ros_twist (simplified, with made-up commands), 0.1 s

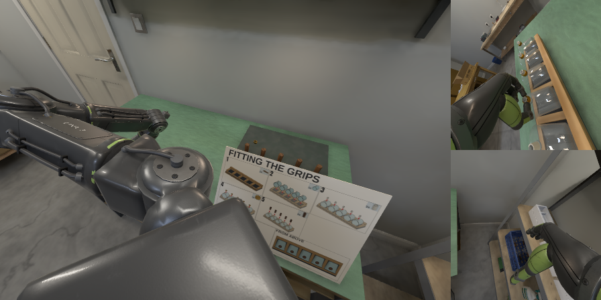R 505 -189 505, 0 0 -100, 100 0 0, 96, tips 15 -12 123, 21 106 124, 4 106 125, -13 107 122, -28 104 102. L -74 635 92, -10 -11 -99, 82 -58 -2, 6, tips 18 -32 106, 18 -61 108, 7 -45 63, -10 -43 56, -22 -42 51. Base. Head 66 46. Camera 52 75 616, 28 63 -72, 91 -41 0

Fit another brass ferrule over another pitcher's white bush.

right_twist: {linear: {x: 0.000, y: 0.000, z: 0.000}, angular: {x: 0.00, y: 0.00, z: 0.00}}
right_gripper: {position: 0.096}
right_thumb: {thumb_x: 0.000, thumb_y: 0.000, thumb_z: 0.000}
right_index: {index_x: 0.000, index_y: 0.000, index_z: 0.000}
right_middle: {middle_x: 0.000, middle_y: 0.000, middle_z: 0.000}
right_ring: {ring_x: 0.000, ring_y: 0.000, ring_z: 0.000}
right_little: {little_x: 0.000, little_y: 0.000, little_z: 0.000}
left_twist: {linear: {x: 0.000, y: 0.012, z: -0.015}, angular: {x: 0.00, y: 0.00, z: 0.00}}
left_gripper: {position: 0.000}
left_thumb: {thumb_x: 0.000, thumb_y: 0.000, thumb_z: 0.000}
left_index: {index_x: 0.000, index_y: 0.000, index_z: 0.000}
left_middle: {middle_x: 0.000, middle_y: 0.000, middle_z: 0.000}
left_ring: {ring_x: 0.000, ring_y: 0.000, ring_z: 0.000}
left_little: {little_x: 0.000, little_y: 0.000, little_z: 0.000}
cmd_vel: {linear: {x: 0.000, y: 0.000}, angular: {z: 0.00}}
head: {pan: 0.00, tilt: 0.00}
